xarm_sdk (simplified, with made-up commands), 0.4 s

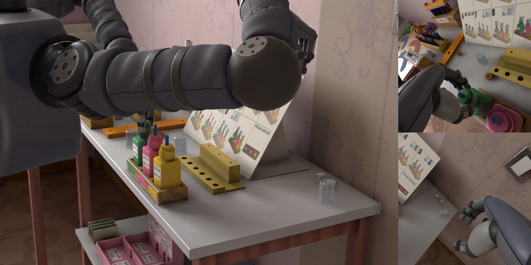R 440 -331 1143, 0 0 -100, 100 -9 0, 38, tips 15 21 125, 24 73 125, 6 73 125, -10 40 66, -21 39 60. L 396 49 948, 2 -5 -100, -77 -64 1, 28, tips 14 -26 124, 24 -68 125, 7 -69 125, -10 -43 56, -22 -42 51. Base. Camera -428 -1013 1413, 65 68 -34, 73 -68 1
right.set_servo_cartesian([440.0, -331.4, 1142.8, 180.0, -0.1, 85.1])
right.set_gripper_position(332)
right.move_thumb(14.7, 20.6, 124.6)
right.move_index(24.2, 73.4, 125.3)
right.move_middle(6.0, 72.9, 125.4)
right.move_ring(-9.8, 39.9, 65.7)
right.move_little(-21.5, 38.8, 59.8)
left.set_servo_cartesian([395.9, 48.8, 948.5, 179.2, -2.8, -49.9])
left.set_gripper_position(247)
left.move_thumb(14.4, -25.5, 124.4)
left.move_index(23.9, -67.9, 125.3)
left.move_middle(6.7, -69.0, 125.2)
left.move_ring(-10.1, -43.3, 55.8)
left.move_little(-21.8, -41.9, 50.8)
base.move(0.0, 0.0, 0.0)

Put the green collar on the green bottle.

right.set_servo_cartesian([439.7, -330.6, 1143.2, 179.9, -0.1, 85.1])
right.move_thumb(14.8, 20.7, 124.6)
right.move_index(24.1, 73.0, 125.3)
right.move_middle(6.0, 73.1, 125.4)
right.move_ring(-9.9, 39.8, 65.6)
right.move_little(-21.5, 38.8, 59.7)
left.set_servo_cartesian([395.4, 49.9, 943.6, 179.1, -3.4, -50.0])
left.set_gripper_position(118)
left.move_thumb(16.5, -40.5, 120.4)
left.move_index(22.9, -61.9, 123.3)
left.move_middle(5.7, -59.9, 122.2)
left.move_ring(-10.4, -42.9, 55.9)
left.move_little(-21.3, -41.8, 51.1)
base.move(-0.2, 0.0, 0.0)
